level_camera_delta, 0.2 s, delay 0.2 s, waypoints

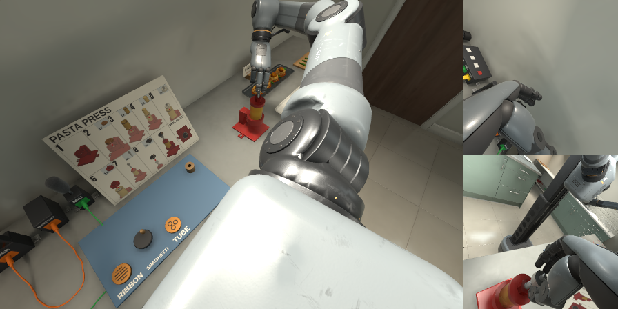R 108 432 616, -1 100 0, -9 0 -100, 34, tips 17 21 124, 26 72 125, 6 72 124, -13 40 67. L -509 187 -68, 7 -4 100, 93 -36 -8, 96, tips 17 13 122, 29 -106 124, 6 -107 125, -18 -107 121. Base. Head -56 55. Camera 682, 0 82 57, 100 0 0

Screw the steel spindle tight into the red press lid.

R499500500500501500485t500506500i498488500m500492500r500500500 L499500500 B500500500 E501500
